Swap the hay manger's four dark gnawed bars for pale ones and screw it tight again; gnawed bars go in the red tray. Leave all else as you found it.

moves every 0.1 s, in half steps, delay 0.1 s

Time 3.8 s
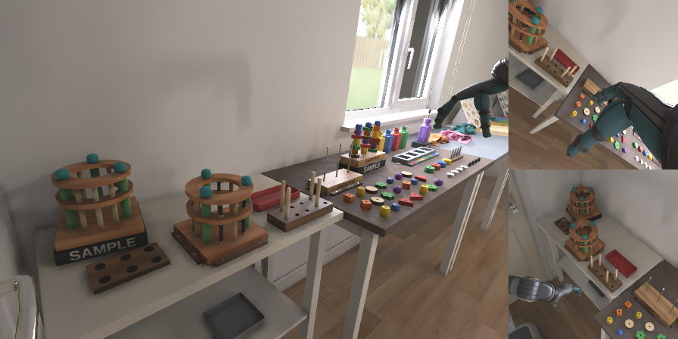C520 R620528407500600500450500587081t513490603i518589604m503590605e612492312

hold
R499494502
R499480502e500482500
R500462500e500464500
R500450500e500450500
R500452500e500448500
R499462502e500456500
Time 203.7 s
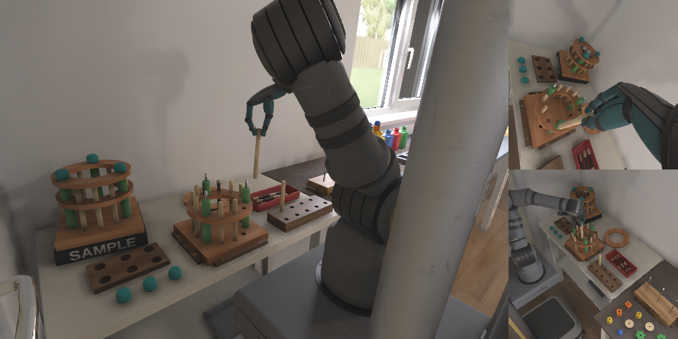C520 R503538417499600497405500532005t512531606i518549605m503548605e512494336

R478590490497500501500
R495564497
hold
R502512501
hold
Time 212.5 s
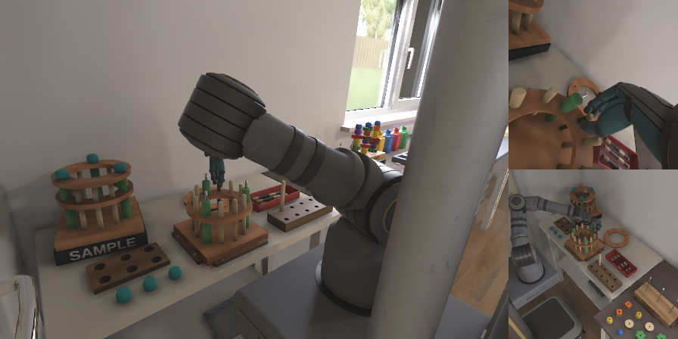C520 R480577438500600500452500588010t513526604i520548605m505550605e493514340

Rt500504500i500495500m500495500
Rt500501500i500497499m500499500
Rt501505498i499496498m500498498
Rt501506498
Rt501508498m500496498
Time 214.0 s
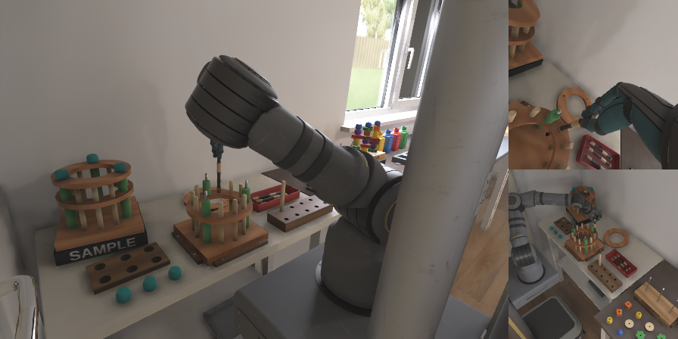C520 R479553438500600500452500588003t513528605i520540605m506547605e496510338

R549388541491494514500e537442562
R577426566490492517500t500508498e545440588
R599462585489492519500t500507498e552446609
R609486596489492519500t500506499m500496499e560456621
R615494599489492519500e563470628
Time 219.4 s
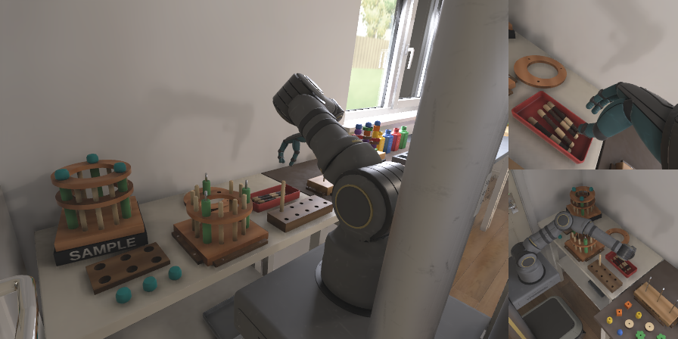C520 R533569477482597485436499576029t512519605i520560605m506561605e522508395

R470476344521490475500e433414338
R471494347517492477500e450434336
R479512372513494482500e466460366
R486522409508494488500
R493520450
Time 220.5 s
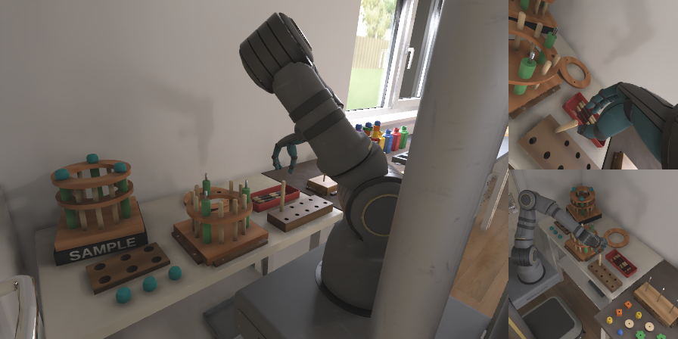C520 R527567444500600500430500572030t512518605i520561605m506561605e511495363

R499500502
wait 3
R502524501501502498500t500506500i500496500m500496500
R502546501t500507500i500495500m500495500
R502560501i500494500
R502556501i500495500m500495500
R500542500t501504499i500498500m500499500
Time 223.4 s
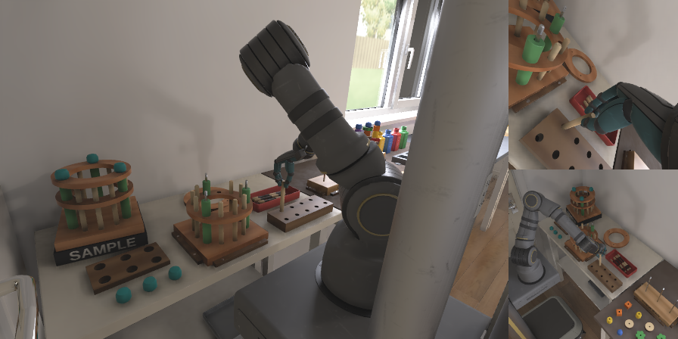C520 R527579444500600500431500572006t513529605i518549605m503548604e510497368

Rt499505499m501497499
R499486502e495500496
R499460502e499494484
R499426502e501488470
R500392500e505484458
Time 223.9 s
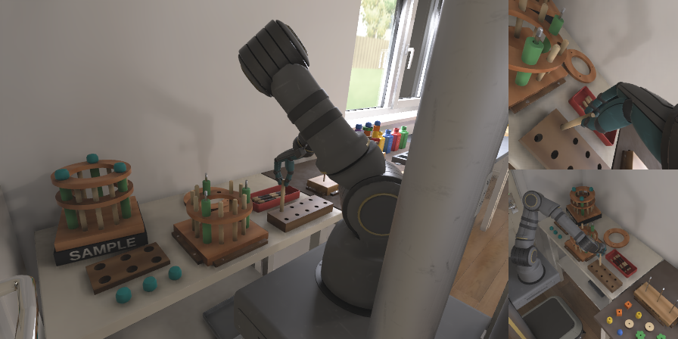C520 R527577444501600500431500572006t512530605i518549606m504548605e510497367

R502368501e504486455
R502354501e503490461
R491354500499504502500e497498465
R472358498497510501500
R439384493496516503500
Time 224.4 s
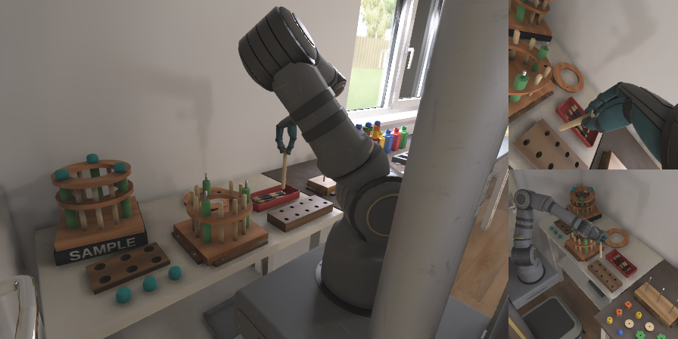C520 R526547444500600501432500573006t512530605i518549606m504548605e510494357

R401424490496518503500
R369462486498518504500
R352486485498518504500
R348498483498518504500e452554453
R350506484498518504500e455556461
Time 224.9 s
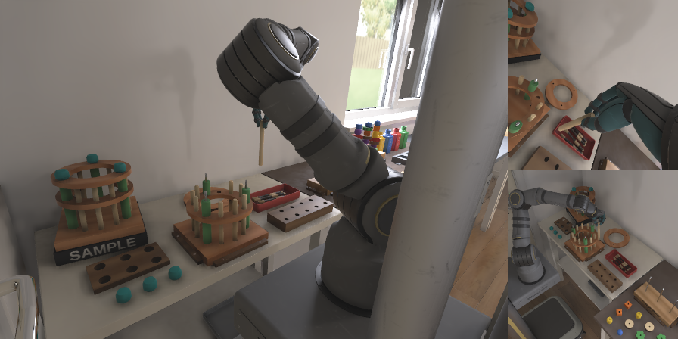C520 R503534441499600499442500581006t512530605i518549606m504548605e501502347

R369532486498518504500e459556465
R401568490498518504500e466554468
R439592493498514504500e473548474
R470592497e481536480
R491568500e488522488
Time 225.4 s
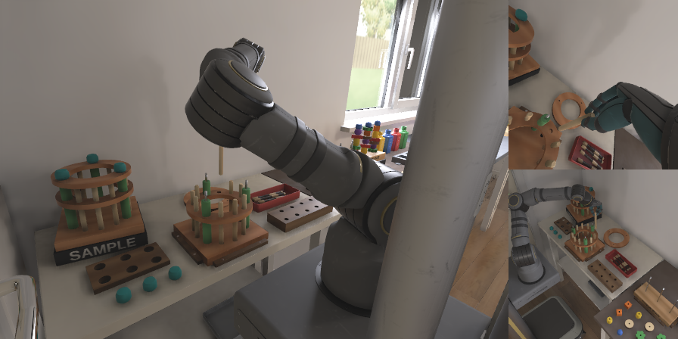C520 R480546438497600498452501588006t512530605i518549606m504548605e494513341

R500538500
hold
R502504501
hold
hold
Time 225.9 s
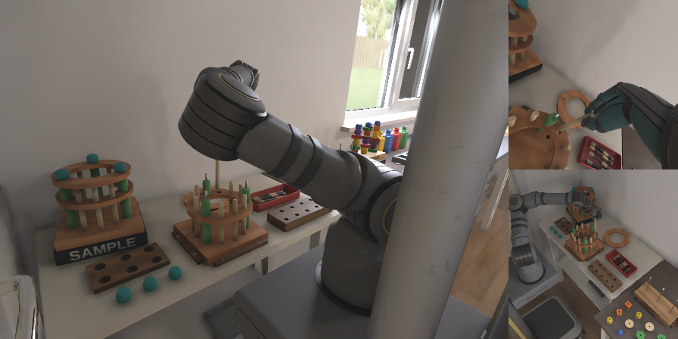C520 R480552438496600498453500588006t512530605i518549606m504548605e493514340

R501500503497500496500
R501502503496500494500
R501504503496500494500
R502506501
hold
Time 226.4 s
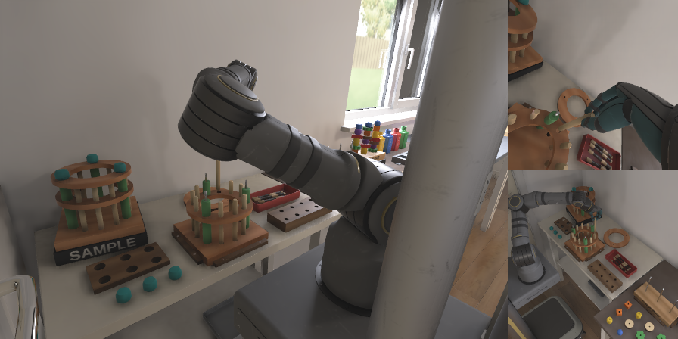C520 R480553438499600496453503588006t512530605i518549606m504548605e493515341

hold
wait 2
R502502501
R503504499
R503508499
R502510501
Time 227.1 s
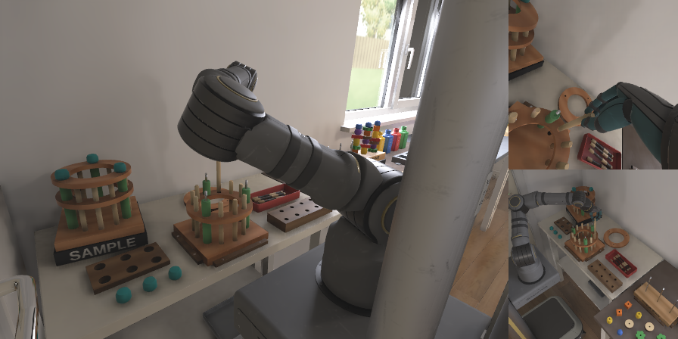C520 R480554438499600496453503588006t512530605i518549606m504548605e493515341

R502512501
R501512503
R501512503
R501510503
hold
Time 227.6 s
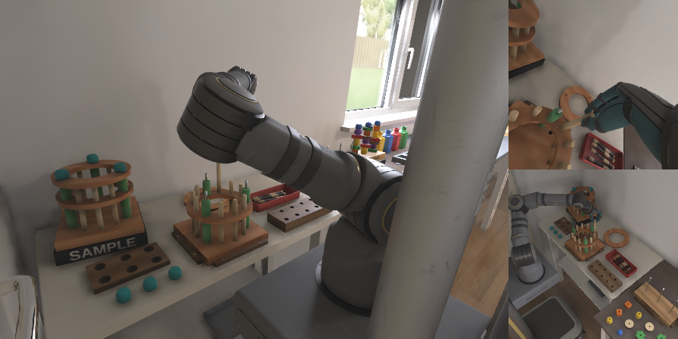C520 R480556438499600496453503588006t512530605i518549606m504548605e493515340

hold
hold
R500522500
R500544500
R499566502498500499500e491520500
R501572503e489524504
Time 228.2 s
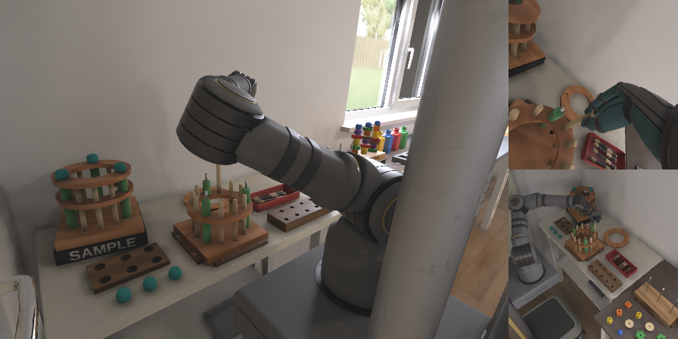C520 R480561438499600496453503588006t512530605i518549606m504548605e492517340

R503566504
R501552503
R501530503
R502514501
R502504501
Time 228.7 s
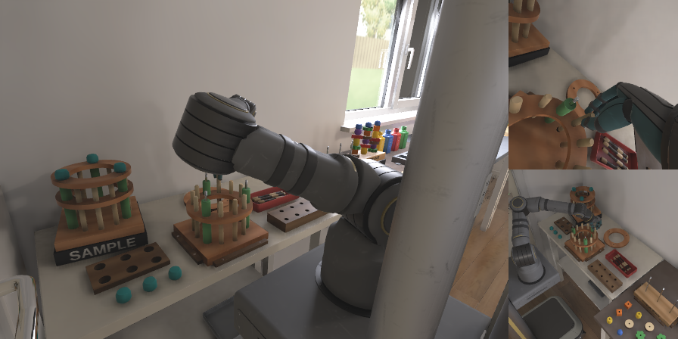C520 R480573438499600495453504588006t512530605i518549606m504548605e491520341

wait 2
R499500502
R500502500
R502506501
R502510501
R501512503
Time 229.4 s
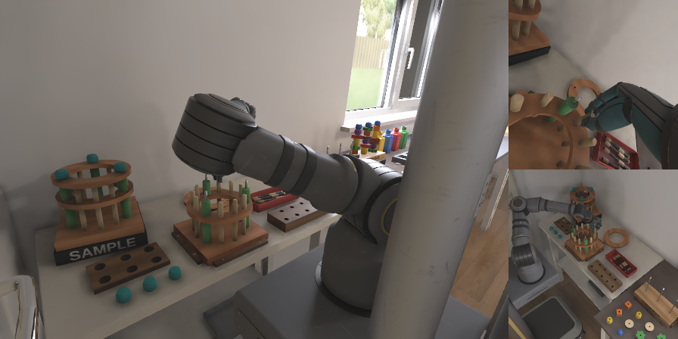C520 R480574438500600495453504588006t512530605i518549606m504548605e491520341

R501514503
R502514501
R502514501
R502510501
hold
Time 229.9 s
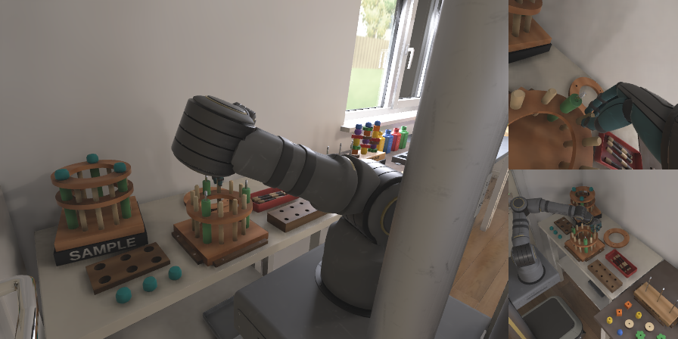C520 R480577438500600495453504588006t512530605i518549606m504548605e490521341

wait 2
Rt500504499m500498499
R499500502500498500500t500501500i500499500m500499500
Rt500499500i500501500m500501500
Rt500499500i500502500m500502500
R502498501500498500500t500498500i500503500m500502500
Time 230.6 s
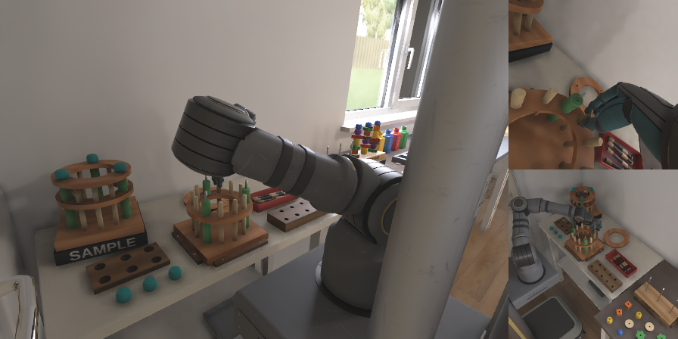C520 R480577438500600495452504588008t512528606i518550606m504549605e490521341

R502490501t500497500i500503500m500503500
R502462501500492500500t500493499i500506500m500506500e504490502
R502434510500484500500t500490499i501510500m500511500
R504420542500464500500t500486499i501514500m501516501
R510426582502444501500t500485500i501516500m501517501
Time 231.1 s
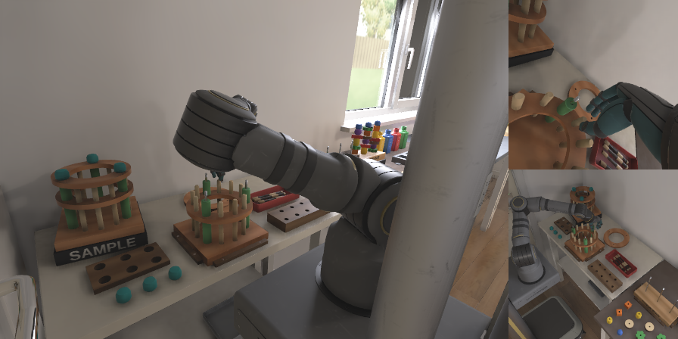C520 R480568440500600495444504583028t512519605i518560606m504559605e491517344

R517452621504430502500i501510500m501511500e532466661
R521484641505424503500e543494689
R521530636505424503500e550526688
R518574615505426504500e554552670
R512614577505434504500e544568630
